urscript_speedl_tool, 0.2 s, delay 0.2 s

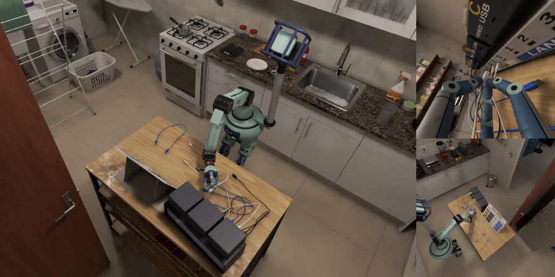R 117 1457 994, 10 3 -99, 8 100 4, 3, tips 0 -14 146, 7 5 145, -3 6 143. Base. Camera 1574, 4 72 69, 100 -6 0

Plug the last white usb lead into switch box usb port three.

speedl(in_tool([0.005, 0.039, 0.052, 0.00, 0.00, 0.00]), a=5)
rq_move(222)
set_thumb([0.000, 0.000, 0.000])
set_index([0.000, 0.000, 0.000])
set_middle([0.000, 0.000, 0.000])
set_base([0.000, 0.000, 0.00])
